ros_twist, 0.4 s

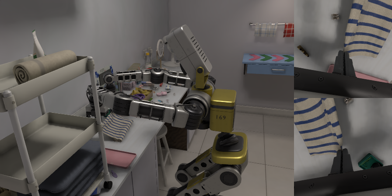R 588 -26 847, 0 0 -100, 99 12 0, 2. L 566 166 843, 0 0 -100, -99 -12 0, 2. Base. Camera -159 1219 1492, 35 -86 -37, -93 -36 -6

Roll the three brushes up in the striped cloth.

right_twist: {linear: {x: 0.008, y: 0.001, z: -0.062}, angular: {x: 0.00, y: 0.00, z: 0.00}}
right_gripper: {position: 0.000}
left_twist: {linear: {x: 0.007, y: 0.002, z: -0.061}, angular: {x: 0.00, y: 0.00, z: 0.00}}
left_gripper: {position: 0.000}
cmd_vel: {linear: {x: 0.000, y: 0.000}, angular: {z: 0.000}}
